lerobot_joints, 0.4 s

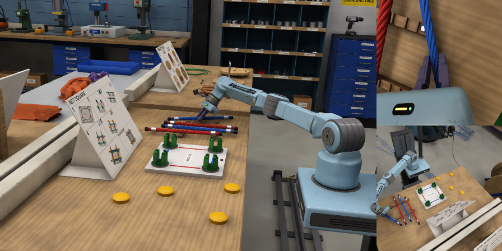R joints 64 92 105 29 141 -94 -40, 620 -508 22, 57 32 -76, 49 -87 0, 16. Torso joints 523. Camera 388 1427 616, 14 -94 -31, -99 -16 4
{"j1.pos": 64.0, "j2.pos": 92.4, "j3.pos": 105.3, "j4.pos": 28.7, "j5.pos": 141.1, "j6.pos": -93.8, "j7.pos": -39.9, "grip.pos": 22, "t1.pos": 522.6}

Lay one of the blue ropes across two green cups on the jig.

{"j1.pos": 64.5, "j2.pos": 92.0, "j3.pos": 105.2, "j4.pos": 29.8, "j5.pos": 141.2, "j6.pos": -93.9, "j7.pos": -39.1, "grip.pos": 11, "t1.pos": 522.7}
